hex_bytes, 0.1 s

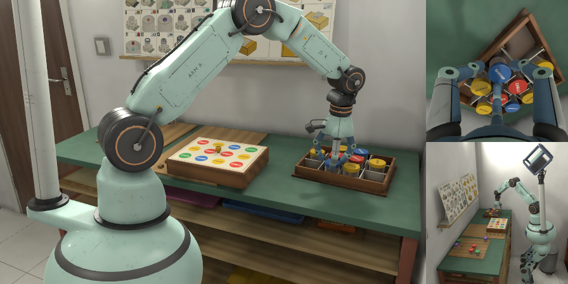R 333 471 981, -4 100 7, 27 -6 96, 52, tips 0 -33 146, 29 17 147, -30 17 147. Base. Camera 535, -2 37 93, 100 5 0

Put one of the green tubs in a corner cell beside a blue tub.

80B7F5803800800800A2D800800800800800800800800800800800800
